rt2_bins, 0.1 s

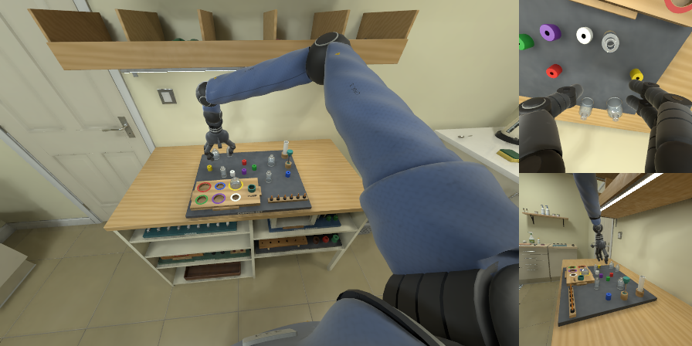R 946 -103 116, 23 -3 -97, 10 99 -1, 77, tips 0 -50 177, 15 49 178, -15 49 178. Base. Head -20 41. Camera 137 -33 674, 70 -26 -66, -34 -94 0

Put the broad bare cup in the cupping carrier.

0 145 131 128 127 117 121 126 128 128 128 128 128 128 128 128 128 128 128 128 128 128
